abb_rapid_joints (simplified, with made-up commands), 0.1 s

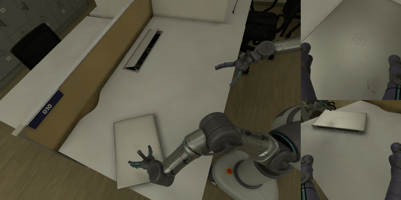R joints 121 12 70 86 3 -25 17, 336 146 1016, -1 94 -34, 100 4 8, 83, tips 0 -50 96, 8 49 97, -8 49 97. L joints 154 38 -80 91 89 -55 -30, 202 591 903, 69 32 -65, 36 -93 -7, 83, tips 0 50 96, 8 -49 97, -8 -49 97. Torso joints 200. Camera -19 525 1577, 56 -8 -83, -35 -93 -15
T_ROB_R: MoveAbsJ [120.6,11.7,70.3,86.3,3.4,-25.3,16.9], v10, fine, tool0;
T_ROB_R: g_MoveTo 83.2;
T_ROB_R: Set_thumb [0.0,-49.8,96.1];
T_ROB_R: Set_index [7.6,49.0,96.9];
T_ROB_R: Set_middle [-7.6,49.0,96.9];
T_ROB_L: MoveAbsJ [154.2,37.7,-80.1,91.3,88.9,-55.1,-30.1], v10, fine, tool0;
T_ROB_L: g_MoveTo 83.2;
T_ROB_L: Set_thumb [0.0,50.0,96.0];
T_ROB_L: Set_index [7.6,-49.3,96.7];
T_ROB_L: Set_middle [-7.6,-49.4,96.7];
Set_torso [200.3];

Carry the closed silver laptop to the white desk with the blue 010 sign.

T_ROB_R: MoveAbsJ [121.2,11.5,70.3,85.9,3.6,-25.8,17.4], v200, fine, tool0;
T_ROB_L: MoveAbsJ [154.3,37.1,-80.6,91.4,88.6,-55.6,-29.5], v200, fine, tool0;
Set_torso [175.6];
